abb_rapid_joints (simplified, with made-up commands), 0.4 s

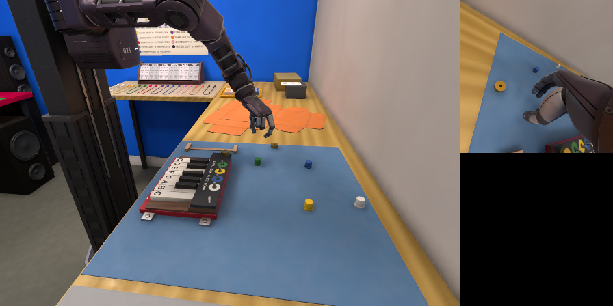R joints 95 15 -132 92 56 -66 126, 548 -79 77, -1 -1 -100, 86 -51 -1, 35, tips 13 15 105, 20 63 105, 5 63 105, -9 34 55, -18 33 50. Torso joints 708. Base. Camera 557 -806 374, -13 88 -46, 99 14 -2
MoveAbsJ [95.0,15.0,-132.0,91.8,55.6,-66.0,125.7], v10, fine, tool0;
g_MoveTo 34.9;
Set_thumb [12.8,15.5,104.5];
Set_index [19.6,62.7,105.1];
Set_middle [5.5,63.2,105.0];
Set_ring [-8.5,34.2,55.0];
Set_little [-18.4,32.7,49.6];
Set_torso [708.1];
Set_base [0.0,0.0,0.0];

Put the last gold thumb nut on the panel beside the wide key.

MoveAbsJ [86.5,16.0,-123.7,79.4,46.9,-49.5,96.2], v150, fine, tool0;
g_MoveTo 35.4;
Set_thumb [13.3,15.3,104.6];
Set_index [19.6,62.7,105.0];
Set_middle [5.5,62.8,105.3];
Set_ring [-8.6,34.2,55.1];
Set_little [-18.2,32.7,49.7];
Set_torso [712.4];
Set_base [0.1,0.1,0.0];
